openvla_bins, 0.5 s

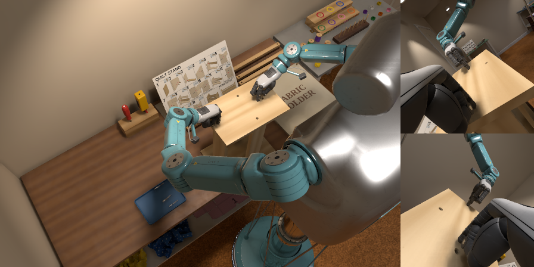R 231 -139 1456, -24 70 68, -82 23 -53, 0, tips 21 44 80, 18 46 124, 6 44 75. L 65 -44 1405, 34 34 88, -72 70 0, 0, tips 21 -44 80, 17 -48 124, 6 -43 75. Base. Camera 2397, -2 -51 -86

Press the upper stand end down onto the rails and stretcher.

128 130 132 128 128 128 0 128 128 128 128 125 127 128 128 128 128 130 132 128 128 128 0 128 128 128 128 128 128 128 128 128 128 128 128
